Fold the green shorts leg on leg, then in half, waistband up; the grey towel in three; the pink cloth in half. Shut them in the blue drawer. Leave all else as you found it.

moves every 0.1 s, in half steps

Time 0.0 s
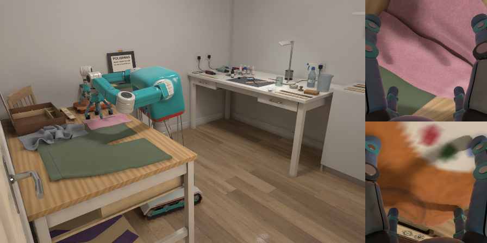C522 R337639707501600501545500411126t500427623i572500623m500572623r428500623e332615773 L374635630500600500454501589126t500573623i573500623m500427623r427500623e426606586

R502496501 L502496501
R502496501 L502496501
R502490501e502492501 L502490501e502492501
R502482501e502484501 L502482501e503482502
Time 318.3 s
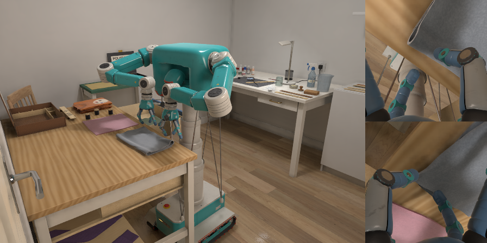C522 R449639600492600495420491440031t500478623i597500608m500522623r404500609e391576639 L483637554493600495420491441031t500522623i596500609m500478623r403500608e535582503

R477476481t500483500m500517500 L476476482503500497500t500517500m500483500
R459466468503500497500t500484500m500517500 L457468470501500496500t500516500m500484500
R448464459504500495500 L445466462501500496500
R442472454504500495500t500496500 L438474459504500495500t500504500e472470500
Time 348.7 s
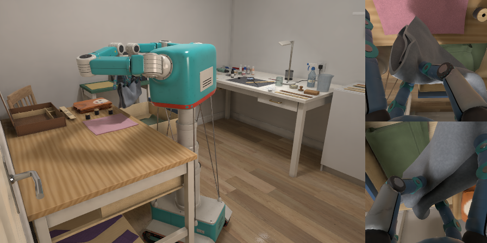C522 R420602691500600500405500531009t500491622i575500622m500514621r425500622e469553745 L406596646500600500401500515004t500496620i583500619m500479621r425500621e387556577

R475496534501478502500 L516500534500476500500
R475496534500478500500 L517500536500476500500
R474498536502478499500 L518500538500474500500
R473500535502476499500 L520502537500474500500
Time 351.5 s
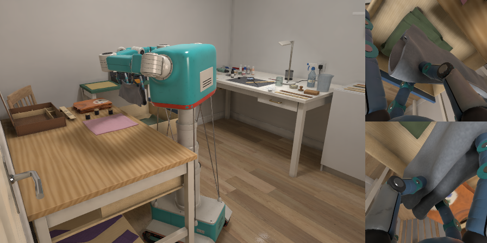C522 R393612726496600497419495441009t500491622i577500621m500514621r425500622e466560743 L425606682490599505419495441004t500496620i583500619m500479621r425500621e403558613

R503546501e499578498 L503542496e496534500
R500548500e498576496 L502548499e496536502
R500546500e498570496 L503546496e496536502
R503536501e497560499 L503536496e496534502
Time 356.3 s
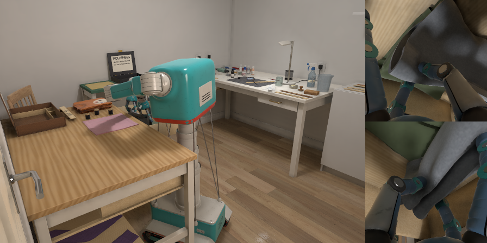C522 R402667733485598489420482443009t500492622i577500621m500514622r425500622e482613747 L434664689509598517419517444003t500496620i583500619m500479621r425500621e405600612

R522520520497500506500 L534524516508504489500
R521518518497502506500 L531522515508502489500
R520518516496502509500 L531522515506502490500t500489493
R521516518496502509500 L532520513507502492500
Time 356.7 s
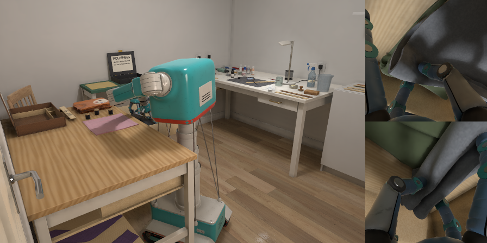C522 R407672736481597486421476443009t500492622i577500621m500515622r425500622e489617750 L439669693516596522420526446003t500496620i583500619m500479621r425500621e408605614

R520514516497502506500 L529520512507502492500
R516512514497502506500 L529518512507502492500t500489492m500519491
R515510515497502506500 L526516511507502492500
R512508514497500506500 L525512509505504493500
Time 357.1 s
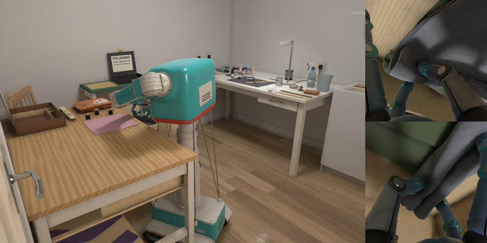C522 R411675739477596483422472444009t500492622i577500621m500515622r425500622e495619752 L444674696521594527421532447003t500495620i583500619m500478622r425500621e411610614

R511506512498500505500 L522508507504504495500
R506502508 L517504502503502496500
Lt500488492
hold
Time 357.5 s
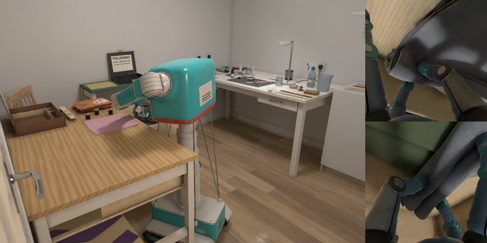C522 R412677740475595482423470444009t500492622i577500621m500515622r425500622e498620752 L446675698523593528422535449003t500495620i583500619m500478622r425500621e413612615

hold
hold
Lm500520490
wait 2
R501496506500504500500t500512493i499500501m500481489r499500499 L511496499501502497500t500491493i501500499m500519491r499500500
R507498510503504496500t500504496i507500497m500489494r491500495 L515494503503502496500t500502498i506500496m500514495r491500496
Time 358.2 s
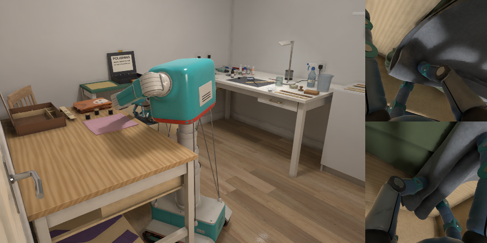C522 R413678740476595482422470444009t500492622i578500621m500515622r424500622e498620752 L446675698524593529422536449003t500495620i583500619m500478622r424500621e413612615

R515500515504502495500t500494500i515500491m500498499r488500493 L520492508506502494500t500516502i510500493m500507499r487500493
R518502517508502494500t500491501i515500490m500503501r484500490 L524490512507504492500t500519502i511500492m500504501r485500491
R526504520509502491500t500492501i515500488r486500491 L528488514510504490500t500519501i508500493r487500491
R532500522508500489500t500494501i509500493m500503501r490500493 L527488517512502489500i504500496r490500493
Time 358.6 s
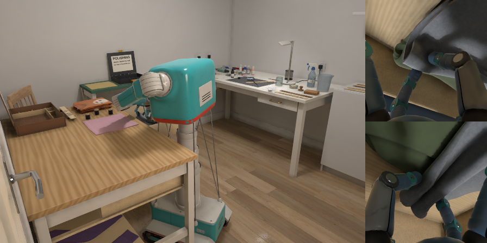C522 R418679744482598488421478443022t500482623i594500610m500517623r407500611e499619754 L451674701530589534424544453020t500516623i593500611m500483623r407500612e415613615

R536500524508500489500i505500496m500502501 L527488517512502489500t500505501i503500497
R536498524508500489500t500499500i501500499m500501500r498500498 L528486519512502489500
R538496525508500489500t500502500 L529486521510502490500t500499500i503500497
R535494522506500490500m500499500 L528486519510502490500t500499500r498500498
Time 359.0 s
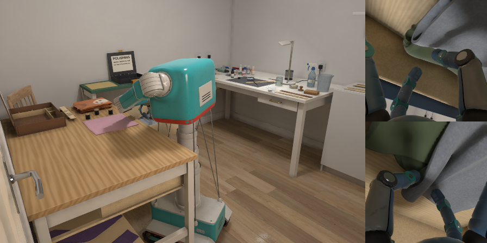C522 R425679750490599493419487442024t500481623i596500608m500518623r404500609e503617756 L458672706537583541427553458022t500518623i592500612m500483623r405500610e417616615

R532494522506502490500 L525488516510502490500i503500497
R527494517507500492500 L521490514509502491500
R520494512505500493500 L517490511506500494500
R514492509 L513492507504500495500
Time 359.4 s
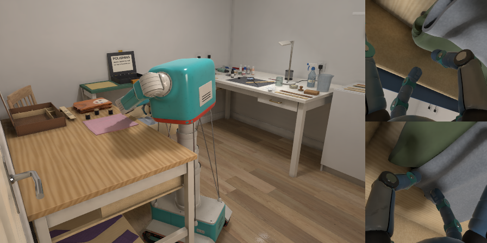C522 R430679754495600497419494442022t500482623i596500608m500518623r404500608e505615758 L462670709542579545430560462022t500518623i592500612m500483623r405500610e419618616

hold
R504496500
hold
hold
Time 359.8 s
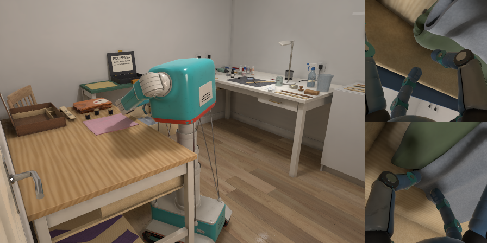C522 R431679754495600497419494442022t500482623i596500608m500518623r404500608e506615758 L462670709543578545430561462022t500518623i592500612m500483623r405500610e420618616

R500484500502500499500 L494476494497500504500
R500470500 L487456489496500505500
R499460498 L481444485494500506500
R501458497 L478440480490498507500
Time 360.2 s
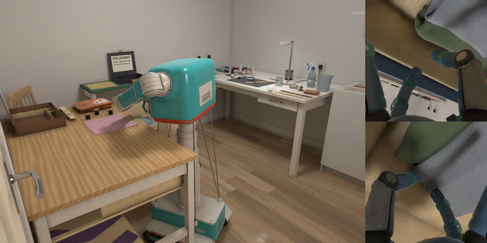C522 R431674754496600497419495442022t500482623i596500608m500518623r404500608e505613759 L460663707541580543429558460022t500518623i592500612m500483623r405500610e415614615

R500454496501500497500 L473436476489500513500
R499448494501502497500 L466436470487504518500
R497444495502504499500 L458434464484506520500
R498444492502506499500 L454434456484506520500
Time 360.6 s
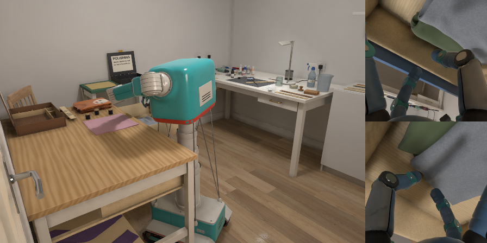C522 R430664753497600498418497443022t500482623i596500608m500518623r404500608e504609761 L452650701531589534422545457022t500518623i592500612m500483623r405500610e408602615

R497444486501506497500 L450434452482506521500
R495442482501506497500 L445436448483506523500
R493442483503508496500e482472505 L444438446483506523500
R494444480501508497500 L446444445483508523500
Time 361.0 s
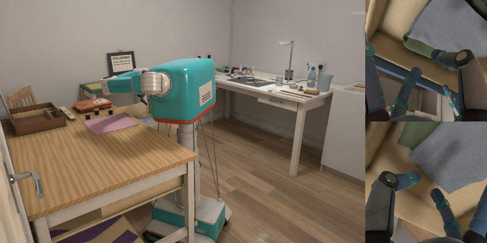C522 R429651749499600500414499448022t500482623i596500608m500518623r404500608e501604761 L438635688516597520413523456022t500518623i592500612m500483623r405500610e401589612

R493446479502508499500 L448448444483514518500
R495450478500510500500 L448450444485520515500
R493452474500512500500 L450454445487522514500
R492456472500514500500e479478500 L453458446488522511500
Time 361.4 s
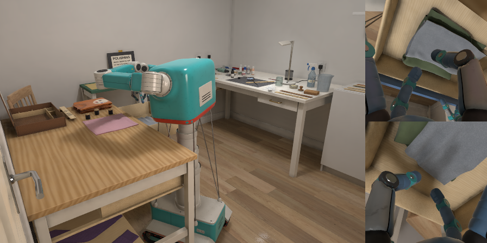C522 R428642745500600500411500454022t500482623i596500608m500518623r404500608e498600761 L428626677508599510407511465022t500518623i592500612m500483623r405500610e396579606

R492462472500512500500e480468501 L457464448490522510500
R492466472500510500500e483464502 L458470452490520510500
R493470474500510500500e485466501 L466474457490516507500
R496476480500508500500e486480499 L471480463492514506500
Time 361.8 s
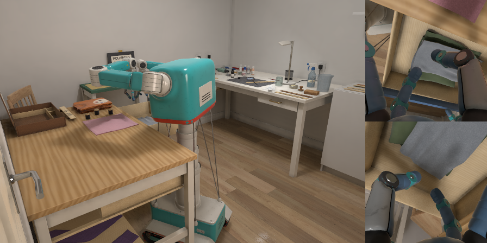C522 R425635739500600501407500463022t500482623i596500608m500518623r404500608e494593762 L418619666502600501402502480022t500518623i592500612m500483623r405500610e392573599

R498484488e493490499 L484486479496508505500
hold
hold
L502498499
